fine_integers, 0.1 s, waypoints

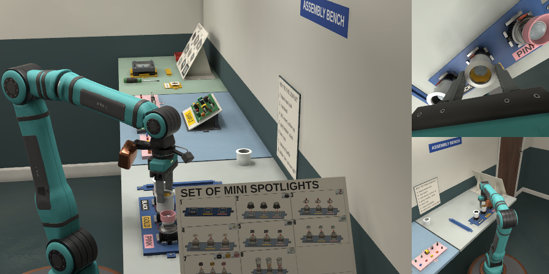R 351 -280 99, 0 0 -100, -50 -87 0, 59. Base. Camera 118 -1952 858, 20 92 -33, 98 -21 -1
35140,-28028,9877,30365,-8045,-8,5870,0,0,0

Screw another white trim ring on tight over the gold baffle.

35107,-28086,9806,30368,-8031,-1,5130,29,57,0
